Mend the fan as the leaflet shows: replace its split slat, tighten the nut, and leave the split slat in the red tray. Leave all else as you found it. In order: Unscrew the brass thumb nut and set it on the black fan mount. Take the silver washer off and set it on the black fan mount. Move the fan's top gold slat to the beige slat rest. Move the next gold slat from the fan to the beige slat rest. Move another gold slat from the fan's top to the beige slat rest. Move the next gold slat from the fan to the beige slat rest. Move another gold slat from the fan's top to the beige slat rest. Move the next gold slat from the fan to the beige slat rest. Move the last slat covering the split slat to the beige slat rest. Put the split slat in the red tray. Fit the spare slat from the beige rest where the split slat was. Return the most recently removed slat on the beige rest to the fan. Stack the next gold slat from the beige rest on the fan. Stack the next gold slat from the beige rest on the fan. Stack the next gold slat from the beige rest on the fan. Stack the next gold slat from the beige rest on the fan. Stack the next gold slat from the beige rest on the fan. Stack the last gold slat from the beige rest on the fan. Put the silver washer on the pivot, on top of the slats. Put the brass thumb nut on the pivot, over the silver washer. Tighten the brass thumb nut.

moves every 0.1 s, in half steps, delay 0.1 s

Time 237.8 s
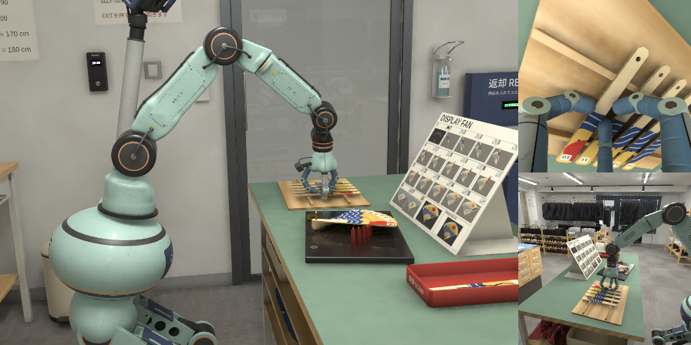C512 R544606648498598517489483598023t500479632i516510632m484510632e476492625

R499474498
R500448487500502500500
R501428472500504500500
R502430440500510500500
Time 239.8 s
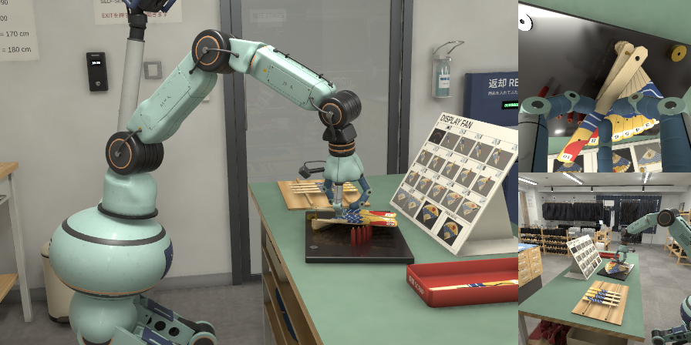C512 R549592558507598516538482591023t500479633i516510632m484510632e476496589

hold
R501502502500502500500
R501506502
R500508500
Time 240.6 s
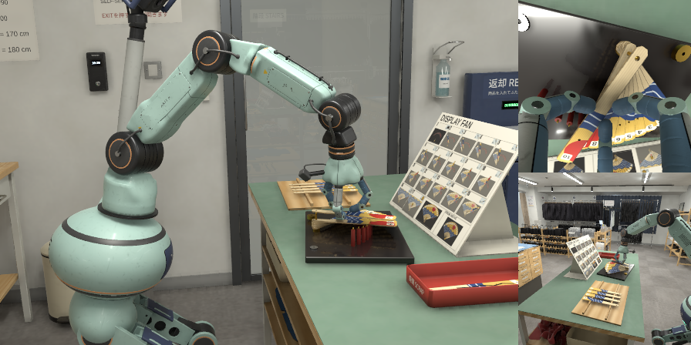C512 R549593558507598516539483590023t500479633i516510632m484510632e476497589

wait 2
R500502500
R500506500
R501508502
R500506500
R499504498
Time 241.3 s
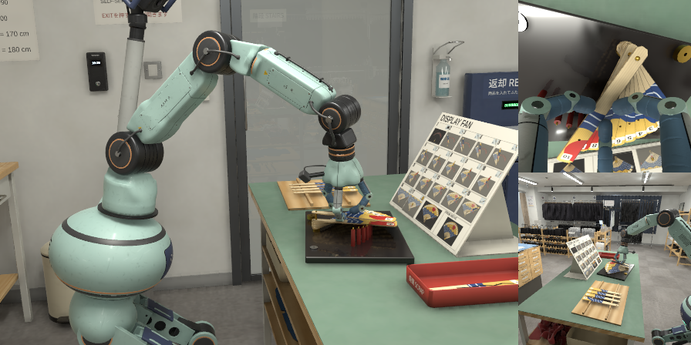C512 R549594558507598516539483590023t500479633i516510632m484510632e477497589

R499506498
R500508500
R501510502
R500510500
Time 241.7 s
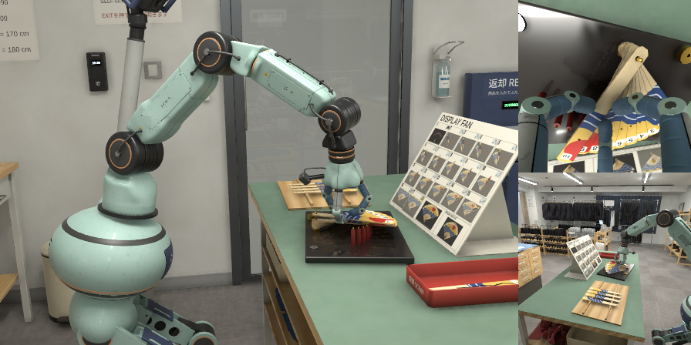C512 R549596558507598516539483590023t500479633i516510632m484510632e477497589

R500510500
R500510500
R500508500
hold
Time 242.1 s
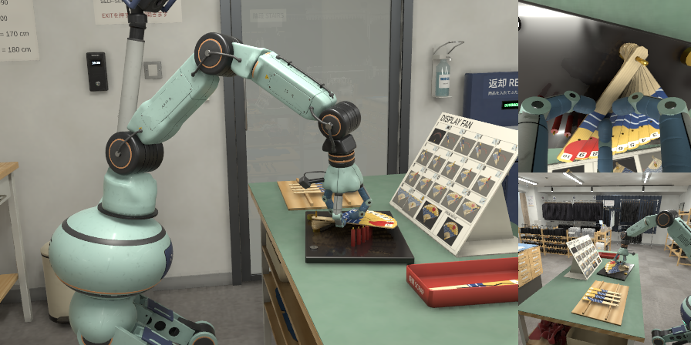C512 R549598558507598516539483590023t500479633i516510632m484510632e478498589

hold
hold
Rt500502499i498498499
Rt500499499i501500499m499500499
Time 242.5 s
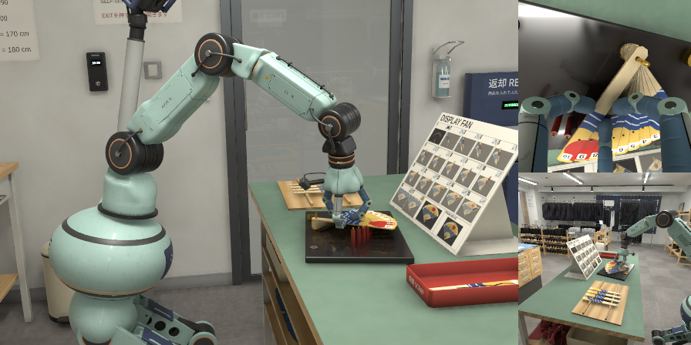C512 R549599558507598516539483590023t500479633i516510632m484510632e478498589

Rt500497500i505502500m496501500
Rt500496500i506503501m495502501
Ri506503501m494502501
Ri503501501m497501501
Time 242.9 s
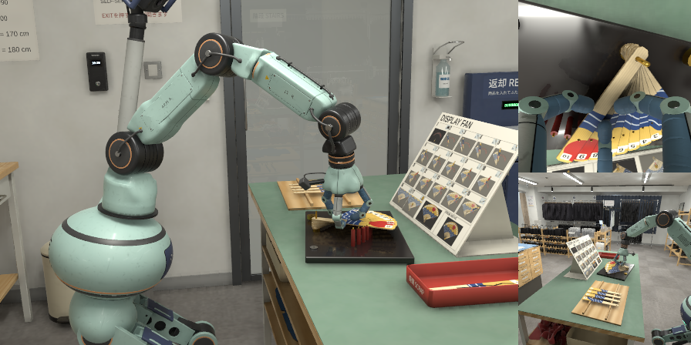C512 R549599558507598516539483590029t500477632i519511632m481511632e478498589

hold
hold
R500494500
R500486500
R500470511
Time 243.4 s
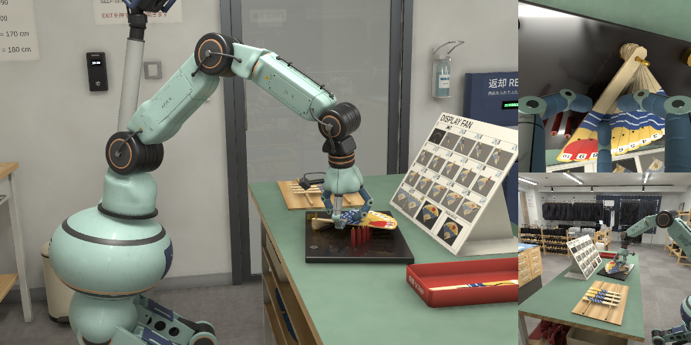C512 R549598558507598516539483590034t500475633i522512633m478512633e478498589

R499450528500496500500
R496448556501490502500
R495462589501486502500
R494482610500484500500
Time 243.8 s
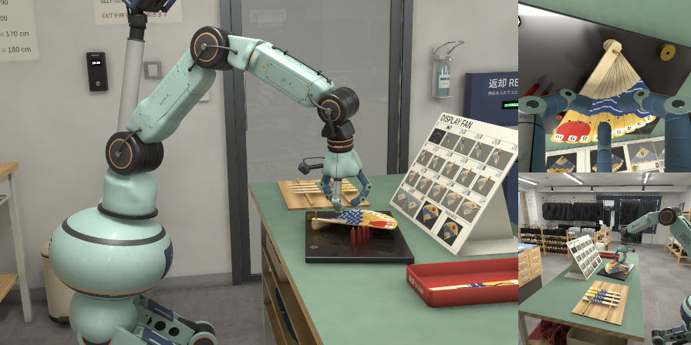C512 R549589564507598516536483592034t500475633i522512633m478512633e474493593

R495494618500482500500
R494498623500480500500
R493500625503480501500
R494500623503482501500
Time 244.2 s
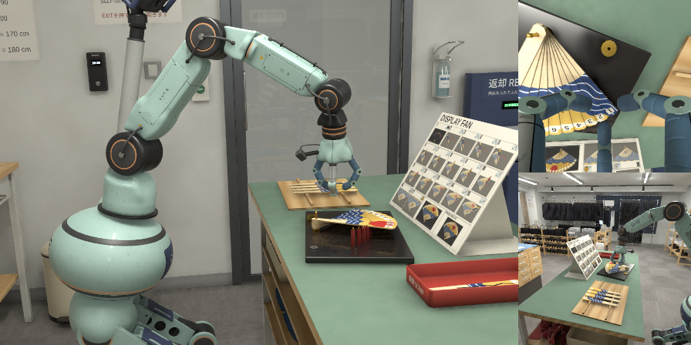C512 R548587590504599516523483596034t500475633i522512633m478512633e470487605

R494500623502480499500
R493500625500480500500
R494500623501482502500
R494500621503482501500
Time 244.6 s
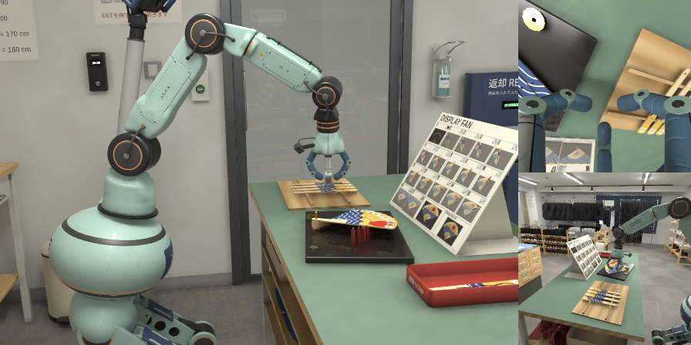C512 R546587617502599516509483598034t500475633i522512633m478512633e468485614

R494500621502480499500
R494508616502482499500
R496524603502484499500
R498542579502488499500
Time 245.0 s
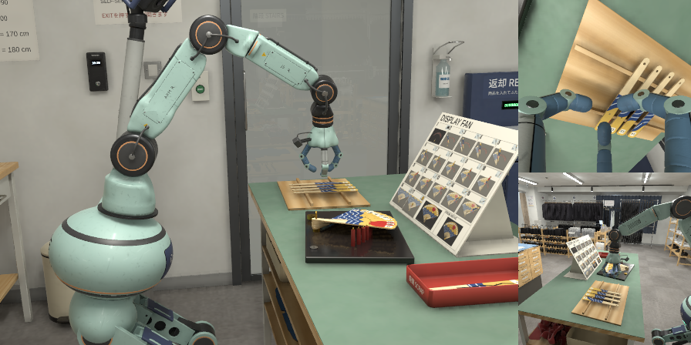C512 R544588646499599517494483598034t500475633i522512633m478512633e469486624

R498556549503492501500
R498556524
R501548508
R501532502
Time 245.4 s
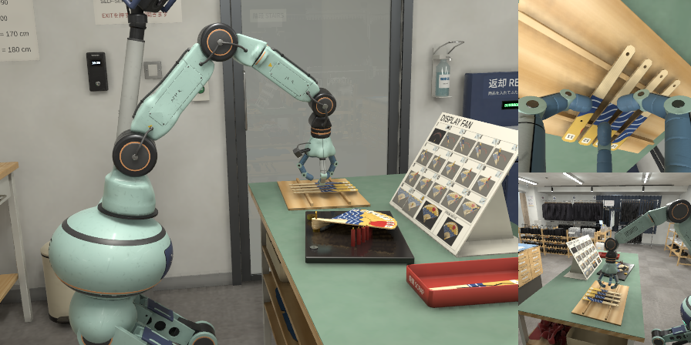C512 R544599656497598517489483598034t500475633i522512633m478512633e474491628

R500516500
hold
hold
R501506502
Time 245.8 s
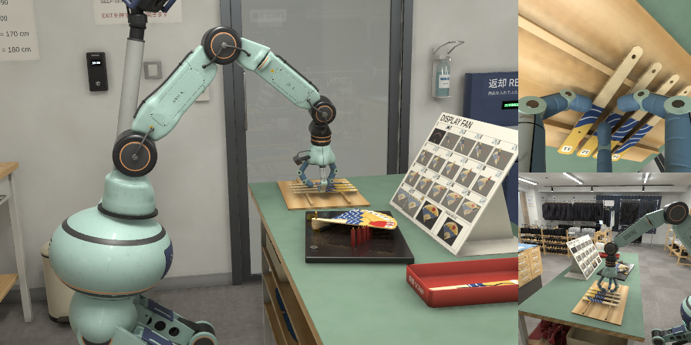C512 R544602656498598518489482598034t500475633i522512633m478512633e475492628

R499512504499502498500
R499516503
R500516500
R502510499
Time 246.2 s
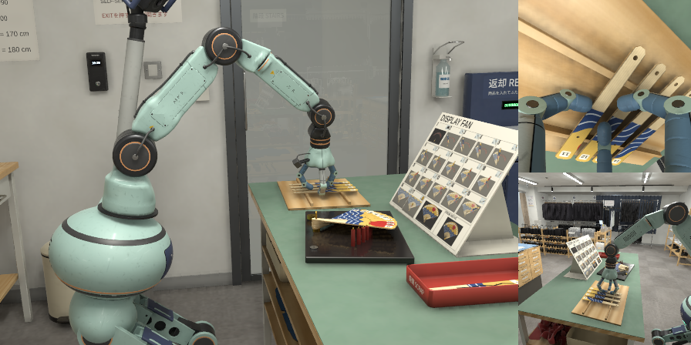C512 R544605656498598517490483598034t500475633i522512633m478512633e476492628

hold
hold
Rt500506500i495498500m504498500
hold
Rt500505500i495498500m504498500
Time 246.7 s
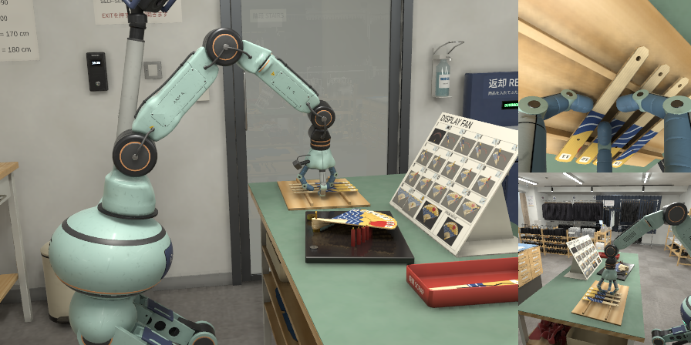C512 R544606656499598517490483598029t500478633i520512633m480511632e476493628

Rt500499500i499499500m501500500
Rt500501499i498498498m503498499
Rt500501498i497498497m503498498
Rt500503499i497497498m504497498
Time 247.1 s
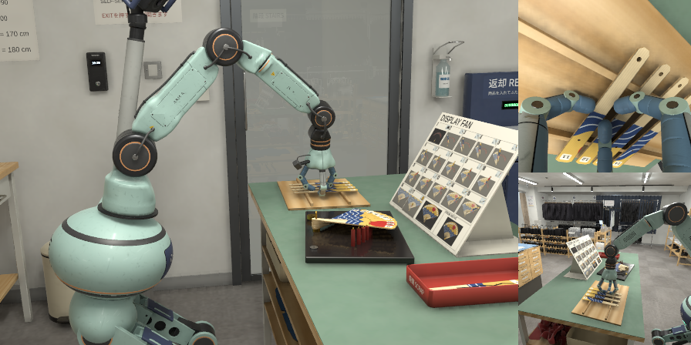C512 R544606656499598517490483598025t500479633i517511632m483511632e476493628

Rt500503499
hold
hold
R500488500i498498499
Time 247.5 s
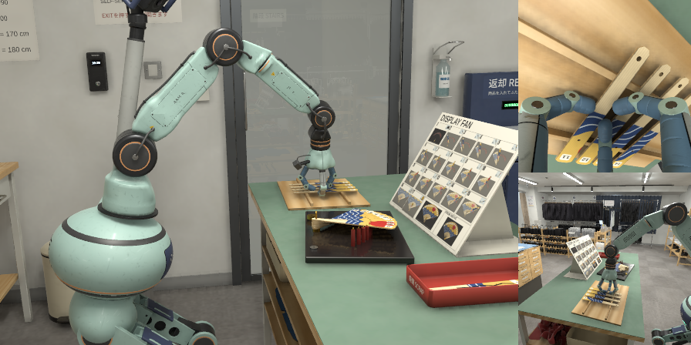C512 R544606656499598517490483598023t500479632i516510632m484510632e476493628

R499474498
R499448490500502500500
R500428475501504502500
R501432442501510502500
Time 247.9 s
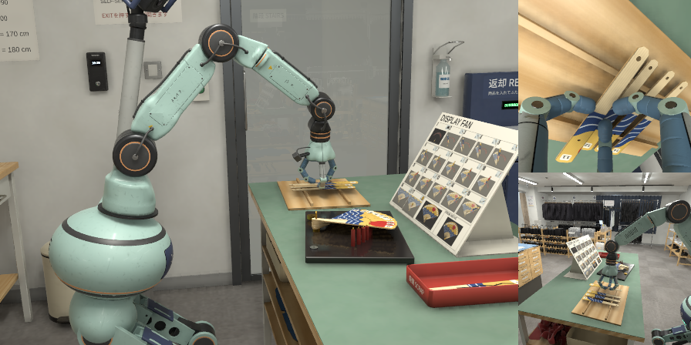C512 R544596654499598518491482598023t500479633i516510632m484510632e472489626

R504444409500516500500
R504464391500520500500
R506480377498522501500
R506494371498524501500
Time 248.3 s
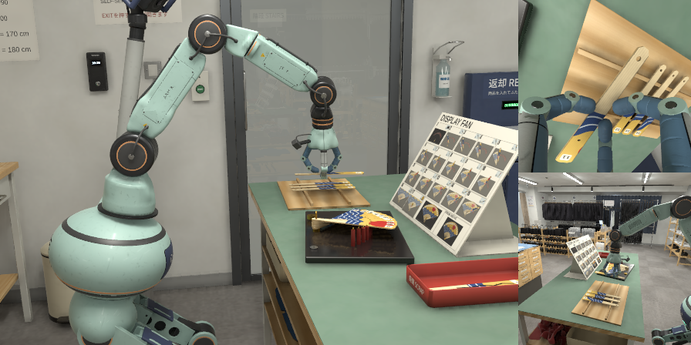C512 R545587631501598518505482598023t500479633i516510632m484510632e467484618

R506498371498524501500
R505500369498524501500
R506500366498524501500
R505500369500524500500
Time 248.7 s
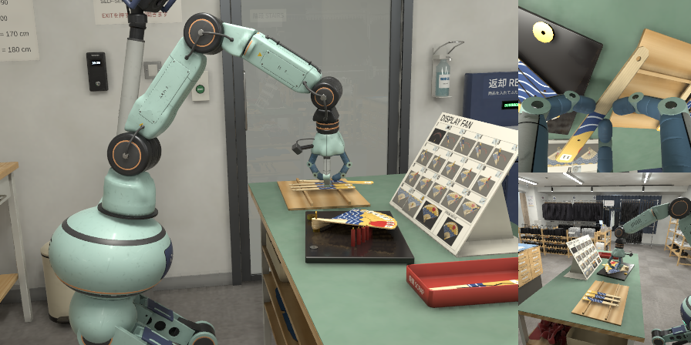C512 R546586606504598517521482596023t500479633i516510632m484510632e467485612

R504502367500524500500
R505502369498524501500
R506502371498524501500
R507504375497524499500
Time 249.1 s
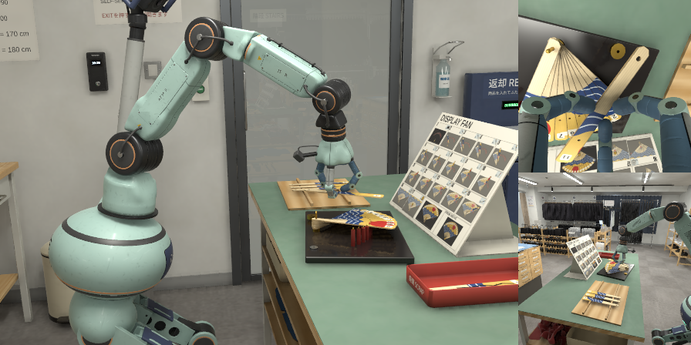C512 R547587577506598517539482590023t500479633i516510632m484510632e470488601

R505510386497522499500
R503522425498514501500
R502532463498506501500
R502522489
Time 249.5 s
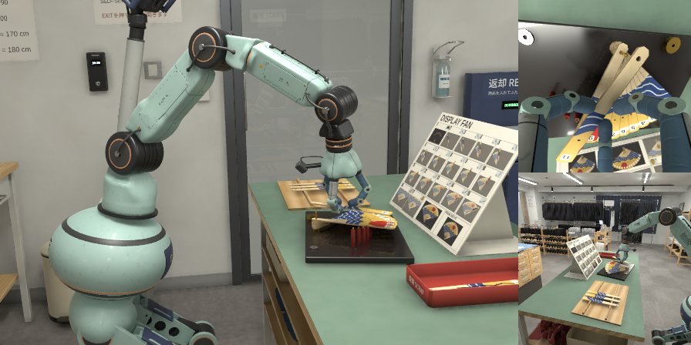C512 R548590556508598516550482585023t500479633i516510632m484510632e474494590

R499508498
hold
hold
R501504502
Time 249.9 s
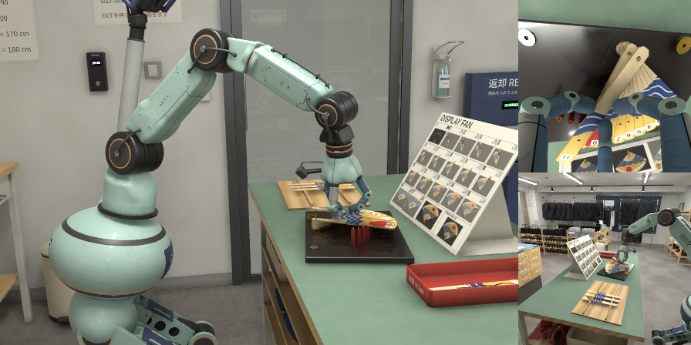C512 R548592555509599515550483585023t500479633i516510632m484510632e475496589

R501506502
R503508501
R502506499
R500504500
